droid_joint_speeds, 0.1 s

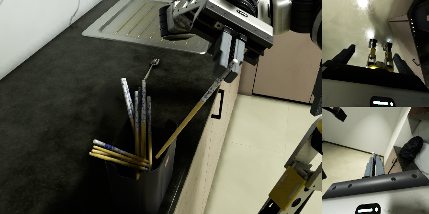R joints 77 34 -53 123 -132 53 15, 462 30 353, 63 76 -14, 73 -53 44, 6. L joints 126 42 -88 108 125 -105 72, 341 151 295, 0 0 -100, 0 -100 0, 110. Torso joints 385. Camera 732 363 596, -38 -72 -59, -89 46 1

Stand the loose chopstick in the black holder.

[-0.38, 0.25, -0.03, 0.08, -0.13, -0.32, -0.16, 1.00, 0.00, 0.01, 0.00, 0.01, 0.00, 0.00, 0.00, 0.00, 0.000]
